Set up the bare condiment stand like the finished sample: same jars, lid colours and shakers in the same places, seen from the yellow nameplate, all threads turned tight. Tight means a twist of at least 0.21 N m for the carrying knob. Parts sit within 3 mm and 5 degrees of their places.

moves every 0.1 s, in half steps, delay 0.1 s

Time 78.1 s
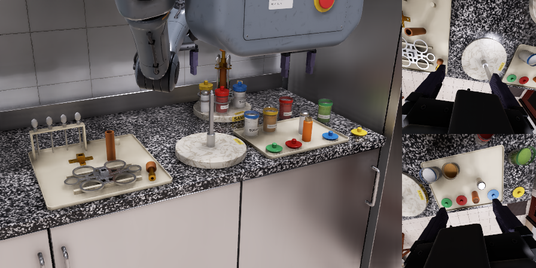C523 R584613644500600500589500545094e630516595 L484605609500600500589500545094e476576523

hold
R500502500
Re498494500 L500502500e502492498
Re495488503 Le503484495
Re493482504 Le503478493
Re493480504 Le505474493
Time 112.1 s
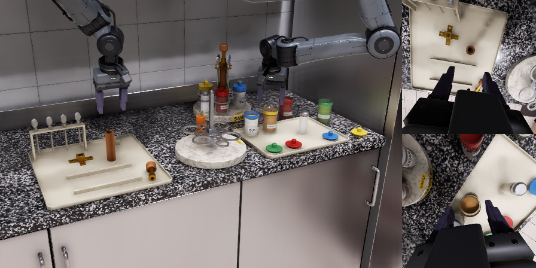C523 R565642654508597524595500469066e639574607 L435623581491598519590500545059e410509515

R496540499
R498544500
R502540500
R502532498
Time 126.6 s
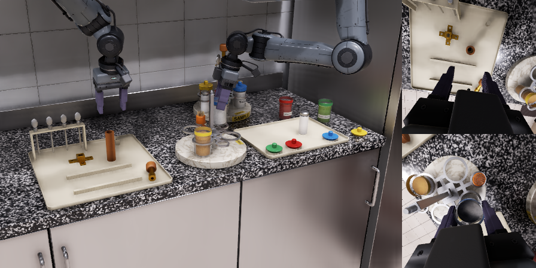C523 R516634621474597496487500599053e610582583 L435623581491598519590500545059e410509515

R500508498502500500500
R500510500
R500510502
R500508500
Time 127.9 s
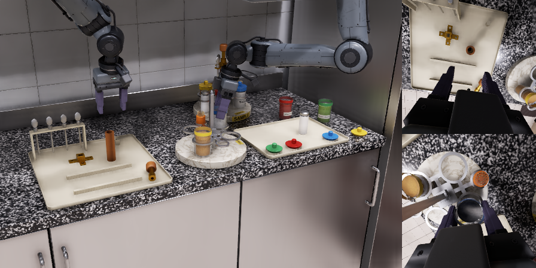C523 R516643621475597497487500599053e613582590 L435623581491598519590500545059e410509515

R500518498
R500510500
hold
hold
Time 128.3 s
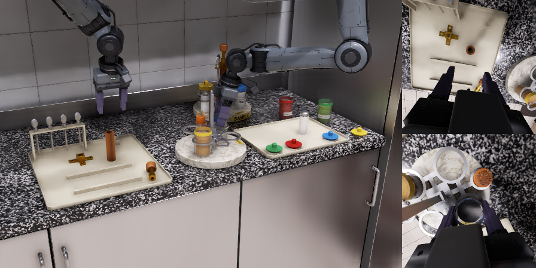C523 R516648621475597497487500599053e613583592 L435623581491598519590500545059e410509514

R500502500500500500510
hold
hold
hold
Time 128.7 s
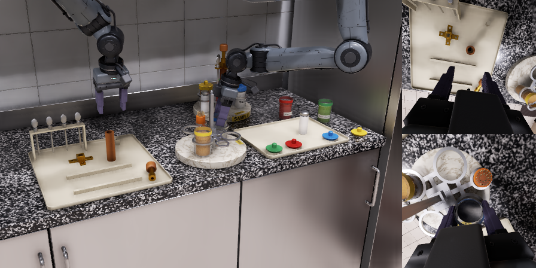C523 R516648621474597497487500599053e613583592 L435623581491598519590500545059e410509515

hold
hold
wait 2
R500498502 L500502500
R500492502e501492504 Le500498500
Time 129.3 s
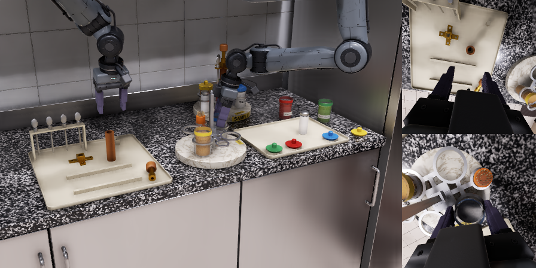C523 R516649621475597497487500599063e613583592 L435623581491598519590500545059e410509515

R500484500e501484506 Le500496502
R500480500e501478504 Le500494502
R500476500e502474500 Le502494502
R500470500e502468500 Le503492503
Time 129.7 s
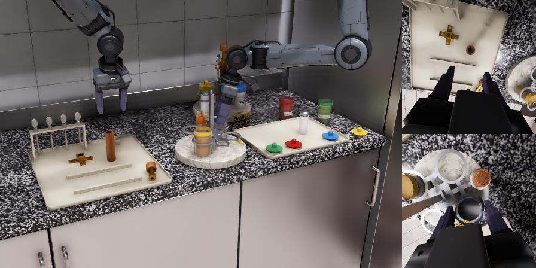C523 R516646621475597497487500599063e614580593 L435623581491598519590500545059e410508515

R500464500e500464500 Le503490503
R500462500e500462500 Le505490505
R500462500e500460500 Le505490505
R500462500e502460500 Le505490505
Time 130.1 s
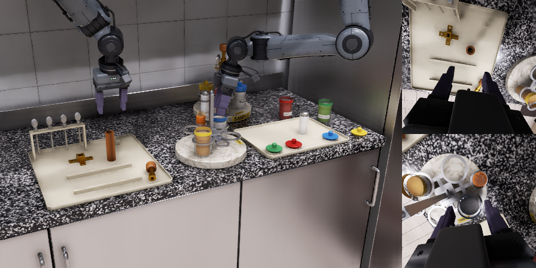C523 R516638621474597497487500599063e614572593 L435623581491598519590500545059e411506516

R500464498e502462500 Le507490503
R500466500e502466500 Le507490503
R500470500e500470500 Le505492503
R500476500e500476500 Le505492503
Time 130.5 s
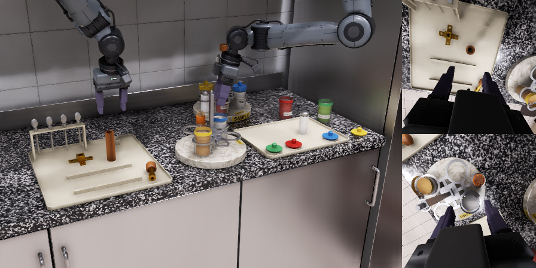C523 R516629621475597497487500599063e614563593 L435624580491598518590500544059e412504517

R500482500e500482500 L500498500e502494502
R500488500e502490500
hold
hold
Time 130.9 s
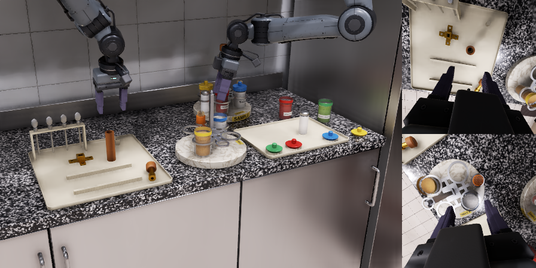C523 R516625621475597497487500599063e614559593 L435623581491598518590500544059e413503517

R502500502500500500504
R516500509500506502500
R535504519500514502500
R559506534501524504500 L502500500
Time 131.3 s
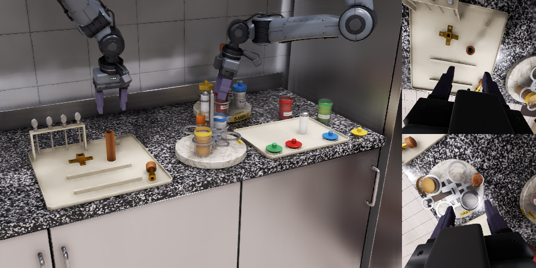C523 R517625622474596497489500599063e615559592 L435623581491598518590500545059e413503517

R578508546501532506500
R592510555501538506500
R598512560501542506500
R600512562501544506500
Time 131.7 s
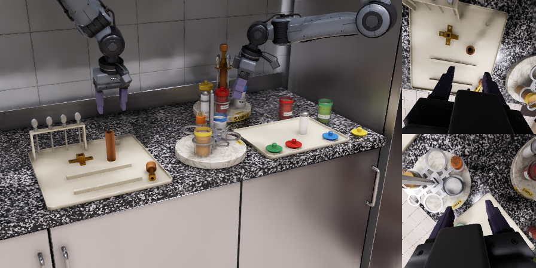C523 R534627631471595504512499599067e626555587 L435623581491598519590500545059e413503517

R602512561503542505500
R601512559503542505500
R602510561503542505500
R602510561503542505500
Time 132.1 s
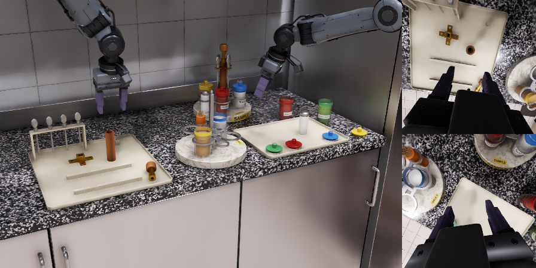C523 R557630645470594516544499590067e635549579 L435623581491598519590500545059e413503517

R604512561505542505500
R604512561505542505500
R604512561505542503500e501494487
R604510561505542503500e496498491
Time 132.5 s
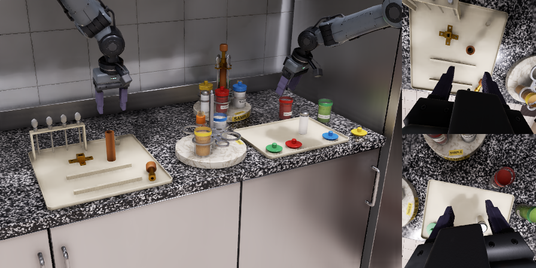C523 R580632659473592528570499571067e639545575 L435623581491598518590500545059e413503517

R603510559505542505500
R606512560507542503500
R603512559507542503500
R594514553505538503500
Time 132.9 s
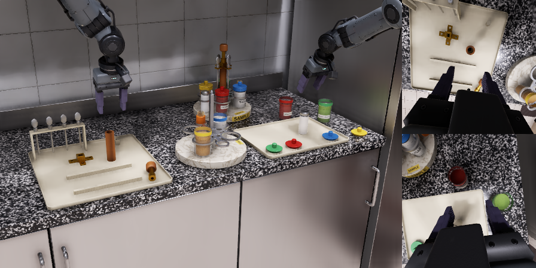C523 R606635674483590541591499541067e638546575 L435623581491598519590500545059e413503517

R580520546504532501500
R549526528502522502500
R521528510
R505518503
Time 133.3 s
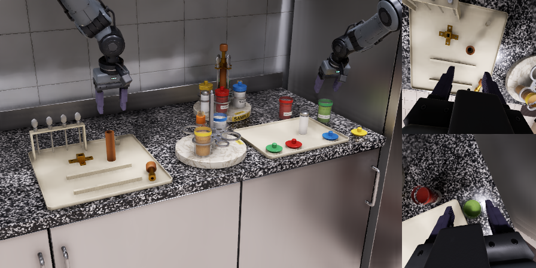C523 R620640682490588546598501521067e636548579 L435623581491598519590500545059e413503517

hold
R500500500
hold
R500502498
R498516498500502500500
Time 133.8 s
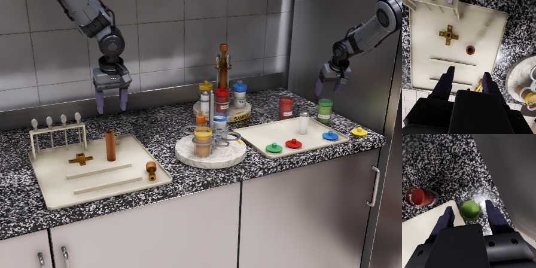C523 R621642682490588546598500521067e636549580 L435623581491598518590500545059e413503517

R498532498
R496542499
R500546500
R500542498
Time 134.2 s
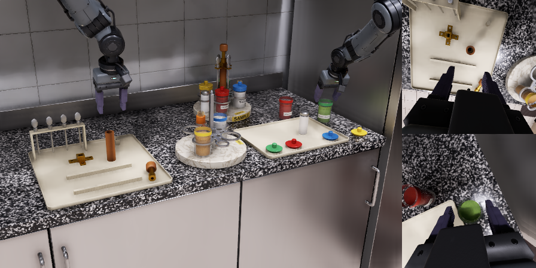C523 R621649682490588546598500520067e634550582 L435623581491598519590500545059e413503517

R500532500
R500518500
hold
hold
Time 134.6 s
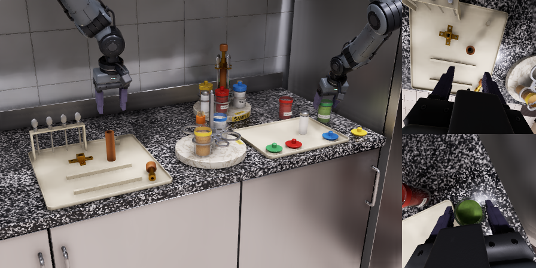C523 R621655682490588546598500520067e632552586 L435623581491598518590500545059e413503517

R500500500500500500481
hold
hold
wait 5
R500480500500500500490
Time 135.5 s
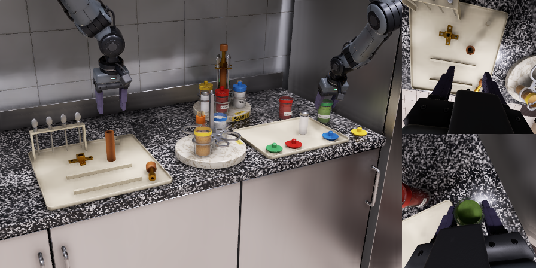C523 R621655682490588546598500520054e632552586 L435623581491598519590500545059e413503517

R498456498
R495430497500498500500
R485410495502492500500
R453412484502478500500
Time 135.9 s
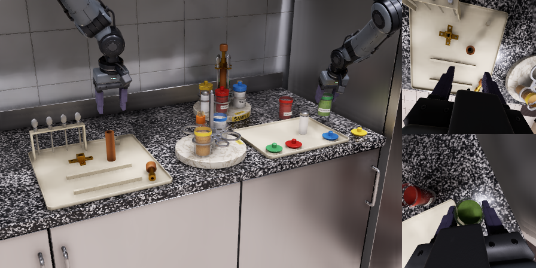C523 R620646682490588546598500521053e635550581 L435623581491598518590500545059e413503517

R420428473502464500500
R396454464504456499500
R384476460504450499500
R382486457504446499500
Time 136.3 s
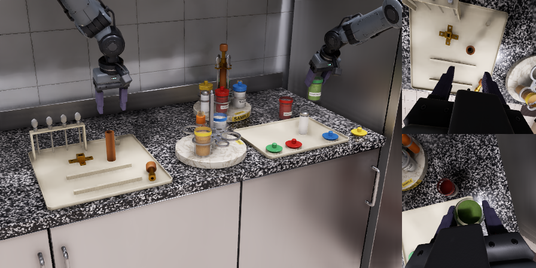C523 R604630676480588544590499544053e639545574 L435623581491598518590500545059e413503517

R384488457504446499500
R383488455502448500500
R381488455502448500500
R383488455504448499500
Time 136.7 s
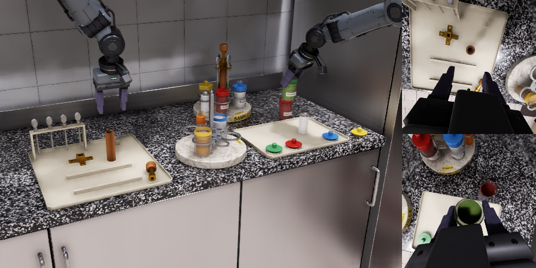C523 R578627666465587534565496576053e640545577 L435623581491598518590500545059e413503517

R385486454504446499500
R387486454502446500500e473526543
R387486454502448500500
R386488450502448500500
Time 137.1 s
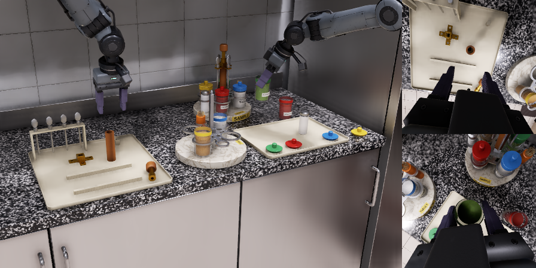C523 R552625656454587520529494596053e637550586 L435623581491598519590500545059e413503517

R390488447502448500500
R394488440500448498500
R398486431498446498500e424526544
R403486425497446497500e414524538
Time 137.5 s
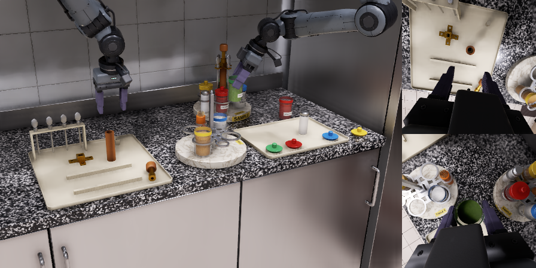C523 R527622643451587501489492599053e625556597 L435623581491598519590500545059e413503517

R410488418497446495500e408520537
R413488415495448495500e401514533
R420492416493450495500e396506528
R430508424495454495500
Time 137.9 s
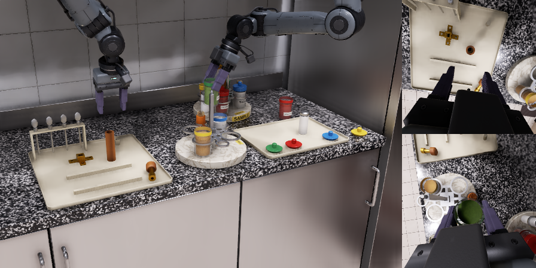C523 R507619626458588480449495586053e605561605 L435623581491598519590500545059e413503517

R443526439495464497500
R465546461498478498500
R483558481500490498500
R497554495500496500500
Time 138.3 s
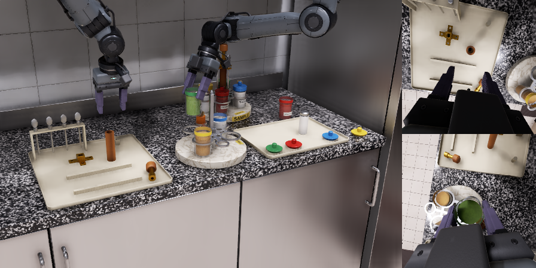C523 R494625612468589466427500569053e589560611 L435623581491598519590500545059e413503517

R500540500
R502522502
hold
hold
